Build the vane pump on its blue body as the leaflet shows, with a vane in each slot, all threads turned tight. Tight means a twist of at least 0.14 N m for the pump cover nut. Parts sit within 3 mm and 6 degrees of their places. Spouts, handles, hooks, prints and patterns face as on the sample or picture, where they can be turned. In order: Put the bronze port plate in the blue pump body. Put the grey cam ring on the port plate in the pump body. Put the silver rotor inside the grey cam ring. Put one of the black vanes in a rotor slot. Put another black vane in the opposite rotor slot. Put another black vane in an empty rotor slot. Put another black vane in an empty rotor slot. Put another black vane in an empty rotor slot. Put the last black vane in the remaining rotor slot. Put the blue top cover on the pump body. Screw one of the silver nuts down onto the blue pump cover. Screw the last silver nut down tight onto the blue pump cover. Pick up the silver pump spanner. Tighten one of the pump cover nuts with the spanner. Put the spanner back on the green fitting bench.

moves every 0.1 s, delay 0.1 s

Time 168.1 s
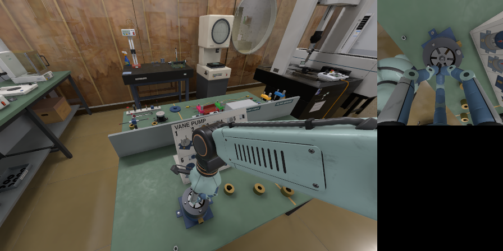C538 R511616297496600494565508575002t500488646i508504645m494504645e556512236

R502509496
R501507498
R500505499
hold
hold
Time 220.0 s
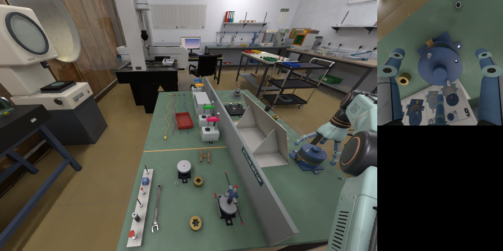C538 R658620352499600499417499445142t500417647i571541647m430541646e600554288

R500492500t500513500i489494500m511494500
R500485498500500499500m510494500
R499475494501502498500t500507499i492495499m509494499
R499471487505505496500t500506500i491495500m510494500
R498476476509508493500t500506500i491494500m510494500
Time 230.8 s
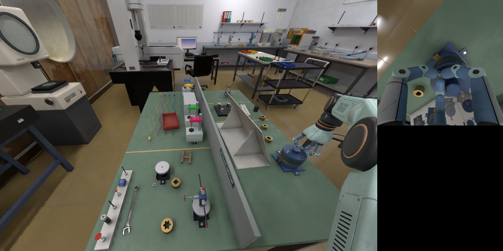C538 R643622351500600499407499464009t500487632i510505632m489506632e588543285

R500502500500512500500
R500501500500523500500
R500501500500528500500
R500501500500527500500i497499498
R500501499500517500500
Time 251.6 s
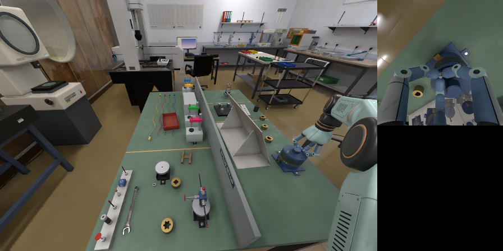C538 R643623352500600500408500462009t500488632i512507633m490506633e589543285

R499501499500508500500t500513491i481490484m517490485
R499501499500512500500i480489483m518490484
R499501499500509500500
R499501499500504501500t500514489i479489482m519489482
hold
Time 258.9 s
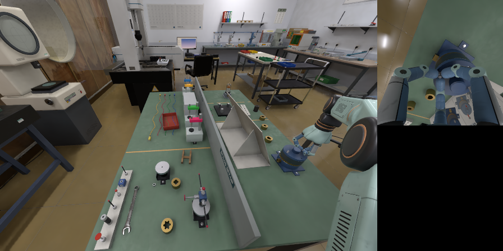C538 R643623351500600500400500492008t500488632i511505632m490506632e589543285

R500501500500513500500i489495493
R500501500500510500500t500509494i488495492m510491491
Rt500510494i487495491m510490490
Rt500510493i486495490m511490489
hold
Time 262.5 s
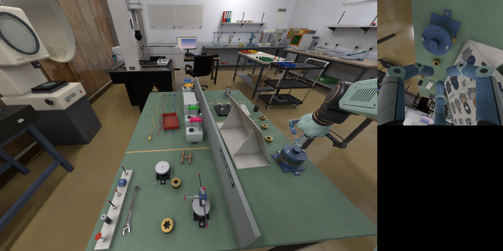C538 R615593349519590539403511521027t500478633i519511632m482511633e557515251

R450464491501499504500
R448467489500499505500
R446473488500499506500
R443482488501498507500
R440492488502498507500
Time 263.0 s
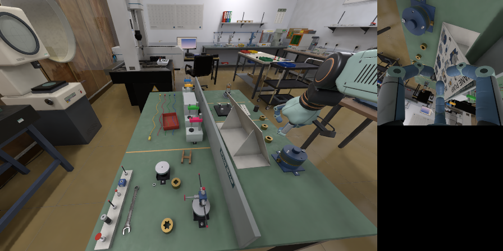C538 R586575344512590542402504520027t500478633i519511632m482511633e549512233

R439503489502499508500
R439512490502499508500
R439517491502499508500
R440519491502499508500
R441520492500499509500
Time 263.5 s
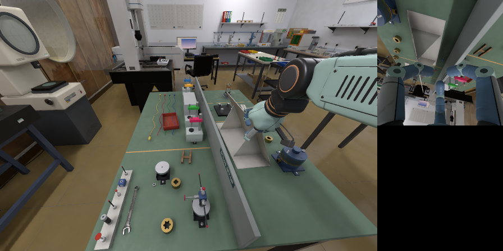C538 R552579339500588547402490518027t500478633i519511632m482511633e553512221

R441521492499498509500
R440522492498498508500
R441522491497499508500
R440523491497499508500
R440523491497499507500
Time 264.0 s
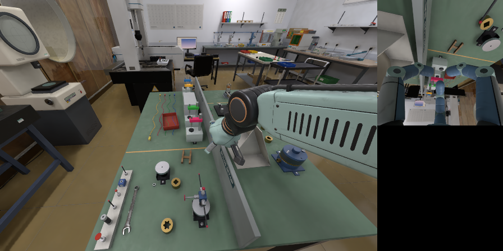C538 R519590334487588546404477517027t500478633i519511632m482511633e559512227

R442524490496498506500
R442526489495498505500
R442527488494499504500
R442529488493499502500
R445532488491499500500
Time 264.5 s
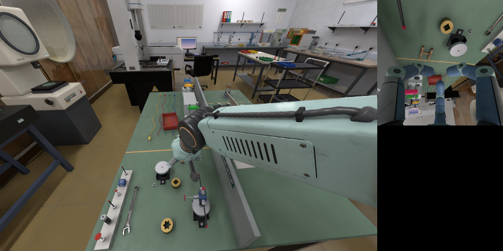C538 R487603327479590539406470517027t500478633i519511632m482511633e552513243

R446535488489499497500
R451540489485500492500
R459543490482501489500
R472542494483502490500
R485537497485503491500
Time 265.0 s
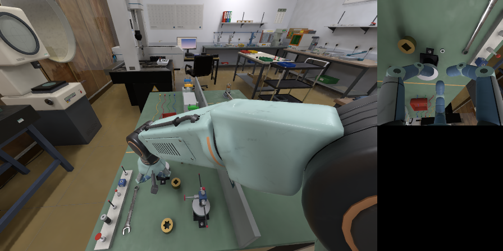C538 R462624321491599514404488524027t500478633i519511632m482511633e527524264

R495526499489502493500
R499516500493501496500
R500508500
hold
R501500500
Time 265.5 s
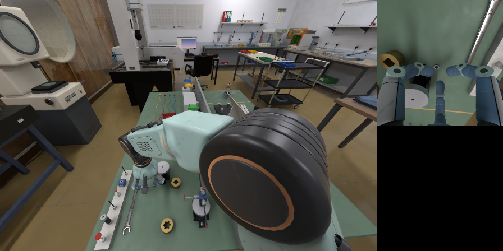C538 R460635320500600500404500528027t500478633i519511632m482511633e519531271

hold
R500501500
R501505501
R502510503
R503515504
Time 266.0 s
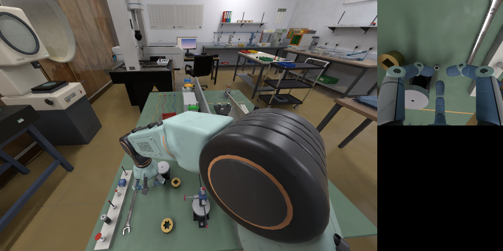C538 R460636320500600500404500528027t500478633i519511632m482511633e519531271

R503517504500501499500
R502515503
R501512502
R501509501
R501506500
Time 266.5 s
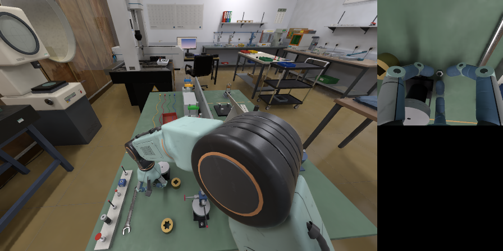C538 R462644322501600499404501529027t500478633i519511632m482511633e517534274

R500503500
hold
R500501500
hold
Rt500506500i496498500m504498500
hold
Ri496498500m504498500
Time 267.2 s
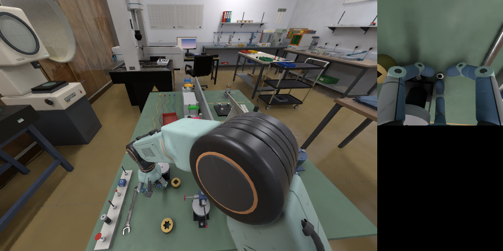C538 R462645322501600500404501529020t500483633i517510632m484509632e517534274

Rt500504500i496498500m504498500
Ri496498500m504498500
Rt500503500i496498500m504498500
Rt500504500i496498500m504498500
Rt500504500i496498500m502499500
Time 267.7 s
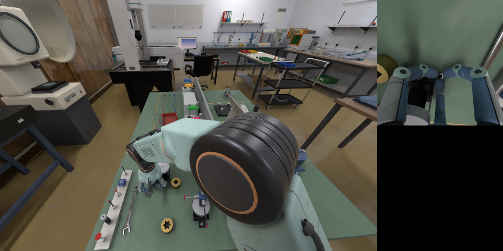C538 R462645322501600500404501529010t500487633i512507633m489507633e517534274

Rt500500499i498499499m502499499
Rt500501497i496497496m504497496
hold
Ri497498497m504498497
Rt500502499i497499498
Ri497499499
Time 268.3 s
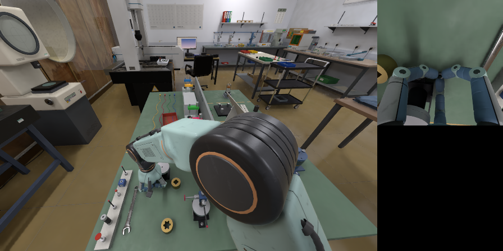C538 R462646322501600500404501529009t500487631i511506631m490506631e517534274

hold
R500499500
R500497500
R500494500
R499492499
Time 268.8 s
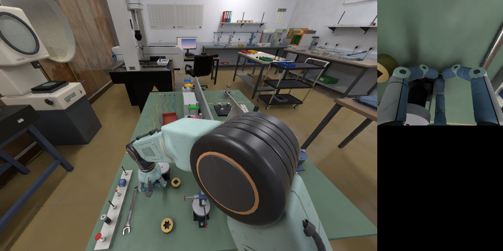C538 R462644322501600500404501529009t500487632i511506632m490506631e517534274

R498491498
R497488498
R497484497501500501500
R499476496506500504500
R503466496511500508500
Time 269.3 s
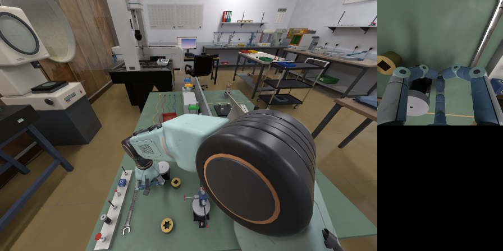C538 R461636320498600504404497529009t500487632i511506632m490506631e521529269

R511456497516501512500i496498497m502498498
R521451499519502514500
R534454502516503513500
R545460506511505509500
R552467508507506505500
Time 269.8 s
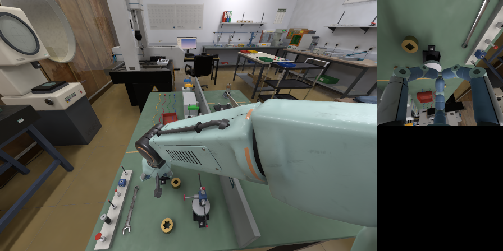C538 R474611322478592532410468528009t500487632i511506631m489506631e546515249

R555472506505507502500
R557477503503508500500
R559480501502508499500
R560484500502508498500
R561487499501509497500
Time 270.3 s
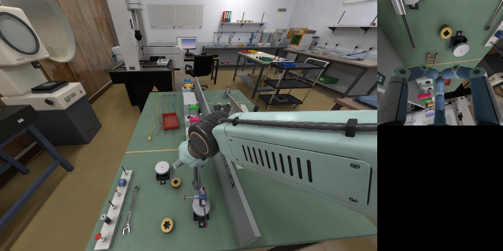C538 R506598323481589542415464538009t500487632i511506631m489506631e561512228

R562490499501509496500
R561493499500509495500
R562497500499509495500
R562501500499509495500
R562505500499509494500
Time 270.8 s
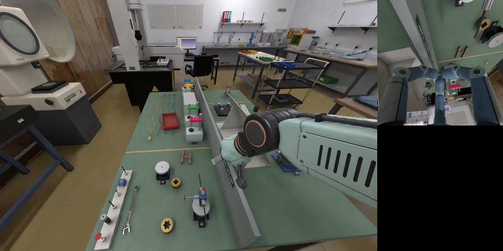C538 R540595323494589544420469551009t500487632i511506631m489506631e557513212

R561509499498509493500
R562513500497509493500
R561515503497508493500
R559518508496507492500
R558520513496507493500
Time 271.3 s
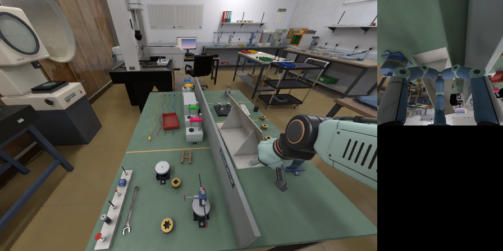C538 R574602323510591540425481563009t500487632i511506631m489506631e546512220

R556522520495505494500
R554522525495504495500
R553521530496501496500
R552518533496499498500
R550515536491496503500
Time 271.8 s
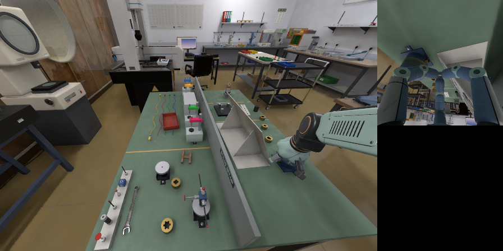C538 R603613336518593532427491568009t500487632i511506631m489506631e554514247

R547512537486495507500
R539509532482495509500
R529507523481496509500
R518504514486498506500
R511503508491499504500i497498498m503499499
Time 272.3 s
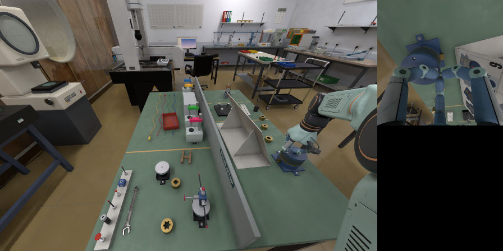C538 R621617349502600503423499563009t500487632i511506631m489506631e574530276

R505501504
hold
R499500500500500500500
hold
hold
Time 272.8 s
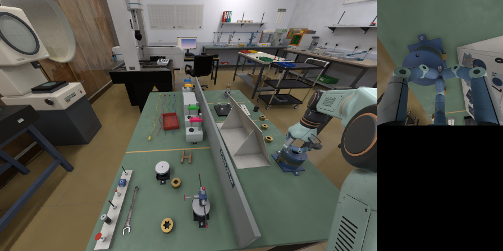C538 R623618350500600500422500563009t500487632i511506631m489506632e576533279

R500504500
R500507499
R500507499
R500506500
R500505500
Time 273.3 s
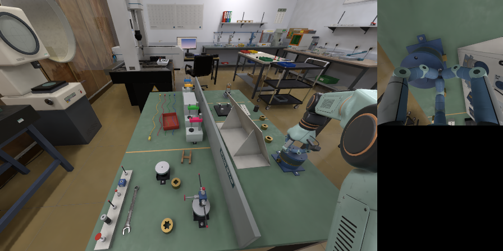C538 R623620350500600500422500563009t500487632i511506631m489506632e577533280

R500503500
R500502500
hold
hold
hold
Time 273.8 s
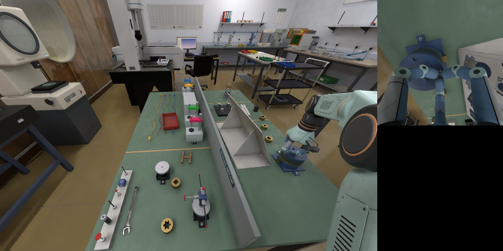C538 R623622350500600500422500563009t500487632i511506631m489506632e577533280

R500501500
R500503500
R500503500
R500503500500502500500m504498497
R500502500500512500500
R500502500500523500500i497499499
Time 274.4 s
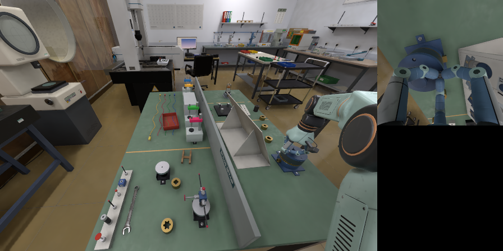C538 R623622350500600500425500566008t500488631i510506631m489506632e577534280

R500502500500528500500
R500502500500527500500
R500502500500517500500
hold
hold
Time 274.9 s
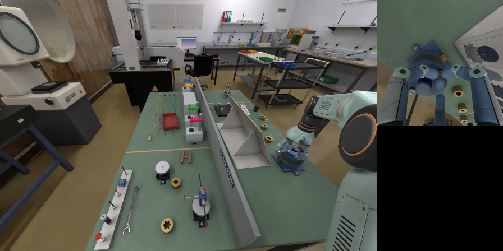C538 R623622350500600500456500590008t500488631i511506631m490506631e577533280

R495503499499492500500i498499499m502498499
R491504498499486500500t500501500i499500500m501499500
R494504491500490500500t500499500i502501501m500501500
R499502486500496500500t500498500i504502501m501501499
R509501489
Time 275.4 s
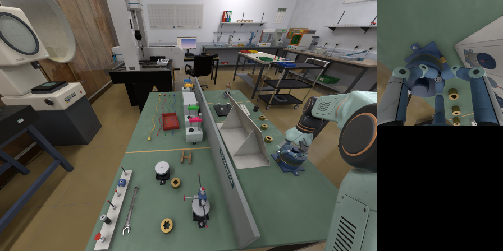C538 R621623348500600500445500583014t500487631i510506631m483510634e575532278

R517502497i502501500
R515502508m506493497
R507500518m504496498
R496500520m501496498
R487500518i493506499
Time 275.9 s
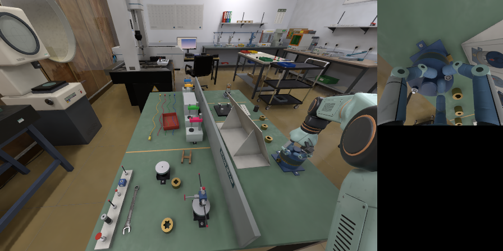C538 R626623351500600499444501583018t500485632i522500632m488507631e579536283

R483500508i488508498m499500500
R482501495m499501501
R485501484500500501500t500504498i498500499m499502501
R491501481t500507497i501499500
R507501485t500505497
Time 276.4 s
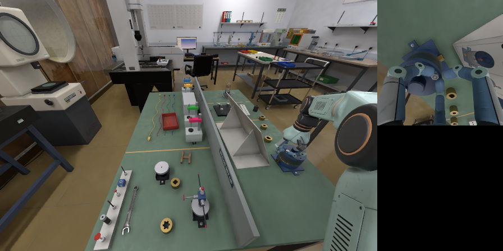C538 R619623350500600500444500583014t500483632i512508631m488508631e575532279

R519500490t500501499
R521500500t500499500m498494500
R519500509t500499501m496487499
R509500515m499487498
R497500520m500496499
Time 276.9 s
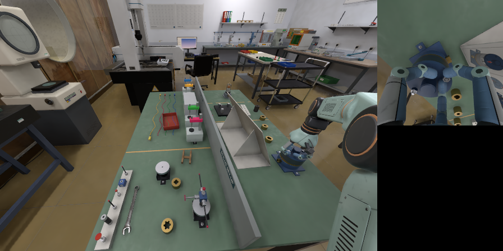C538 R626624349499600499444500583017t500485631i518505632m488509632e579535282

R488500517i492504498m499497499
R483500509i488507497m500501500
R483501494i493502498
R484501483i499500500
R491501481t500507497
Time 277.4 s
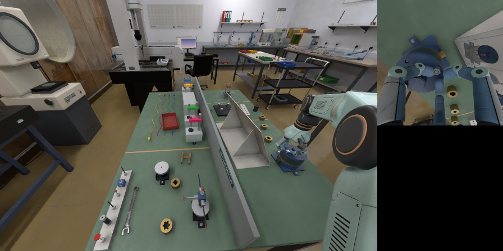C538 R620624352500600500444500583016t500480633i511508631m487507631e574533280

R507500484i502499501
R519500491t500501499
R522500499t500499500i501500500m499493499
R519501509m498487499
R509501516m501489497
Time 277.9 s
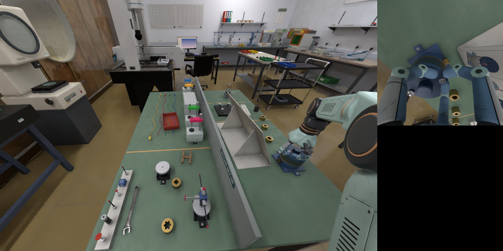C538 R626623348500600499444500583016t500485631i514507632m486511632e578534280

R496500519
R487500518i494503499m499497500
R483500509i490506498m500501500
R482501495i492504498m500502501
R485501484t500504499i497502500
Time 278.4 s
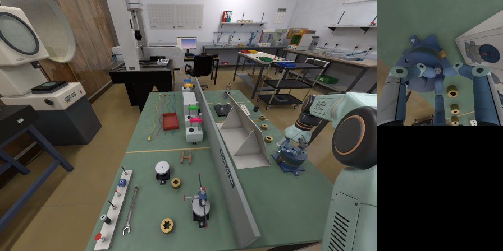C538 R622624353500600500444500583017t500480633i514506631m487506631e576535281

R491500481t500507498i500501501
R507500485t500505498
R519500490t500501500i501499500
R522500500m499497499
R520500509m496490499
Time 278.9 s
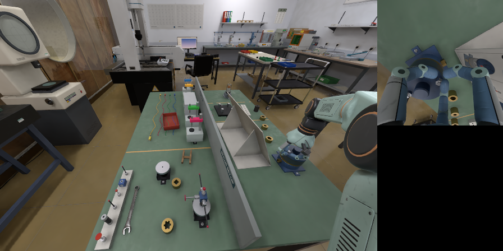C538 R623623347500600500444500583018t500486631i513507632m491520632e577533279

R510501515t500499500m498488498
R497500520m499494499
R487500517i493505499
R482500509i489509498m500499500
R485501495i491504497m500501500
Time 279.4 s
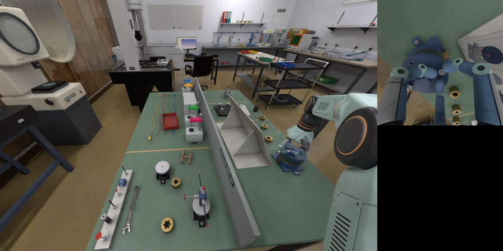C538 R623623354500600500444500583017t500483632i516506632m487506631e577536282

R487501486t500504498i498500499
R496500491t500507497i501499500
R509500498t500506498
R511501501
hold
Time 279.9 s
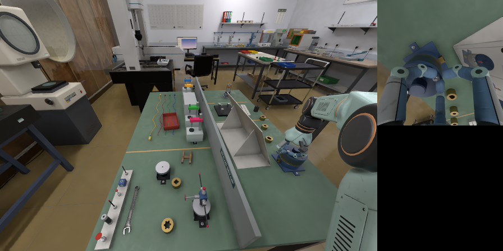C538 R622623350500600500444500583014t500486631i513507631m487508631e577534280

hold
Rt500500499m501500500
hold
R495500500
R491500498
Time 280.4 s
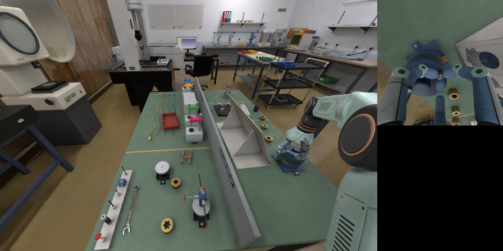C538 R623624350500600500444500583013t500486630i513507631m487508631e576534280

R495500491t500500501
R502500486
R512500490t500499501m502496499
R518501498t500499500m505493497
R516501508m505488496
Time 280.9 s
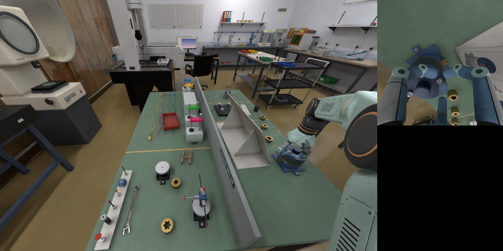C538 R624623347500600500444500583018t500486631i513507631m484515634e577533279

R508500517m504492497
R497500520
R488501518i494503500
R482501508i490507499m499501501
R482501495i491505498m499503501
